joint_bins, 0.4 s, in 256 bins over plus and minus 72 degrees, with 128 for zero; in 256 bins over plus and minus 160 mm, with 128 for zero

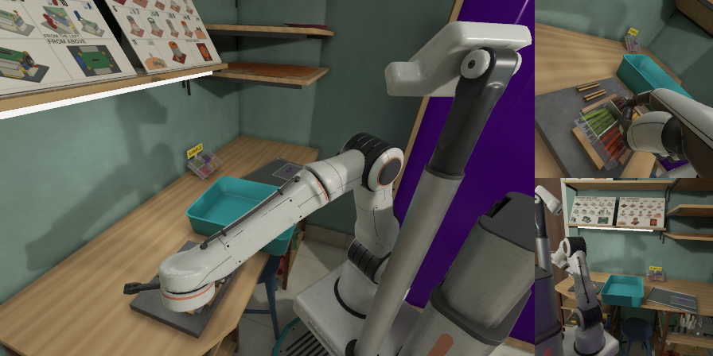R joints -82 15 101 -69 104 94, 266 445 42, 6 -4 -100, 82 -57 8, 0, tips 46 111 134, 41 156 172, 8 57 91, -14 54 83, -31 53 77. Torso joints 316. Base. Camera -177 585 652, 69 -52 -49, -58 -81 4

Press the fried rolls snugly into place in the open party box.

128 128 128 128 128 128 0 128 128 128 128 128 128 128 128 128 128 128 128 128 128 128 128 128 128 128
